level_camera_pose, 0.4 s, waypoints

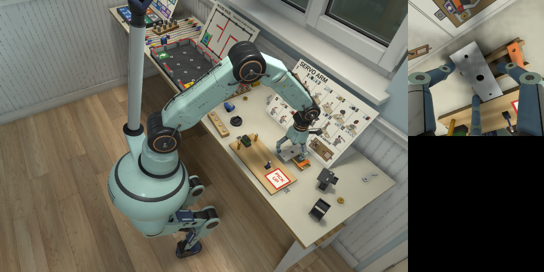R 406 960 770, 1 100 0, -47 0 -88, 86, tips 0 -51 147, 44 25 146, -44 26 146. Base. Camera 1734, 1 75 66, 100 -2 0
R602740443501600500453500412086t500500500i500500500m500500500 B500500500

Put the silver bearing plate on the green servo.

R601740442501600500453500412063t500509500i492495500m508495500
